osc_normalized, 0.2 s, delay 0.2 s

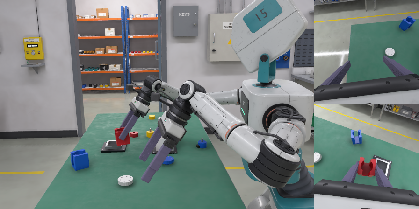R 648 -20 91, 52 22 -83, 39 -92 1, 56. L 472 353 130, 52 13 -84, 25 -97 0, 128. Base. Camera 310 1148 521, 15 -96 -24, -99 -15 -2

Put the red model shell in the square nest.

[0.105, -0.131, -0.051, 0.012, -0.023, -0.116, 0.31, 0.000, 0.000, 0.000, 0.000, 0.000, 0.000, -1.00, 0.000, 0.000, 0.000]
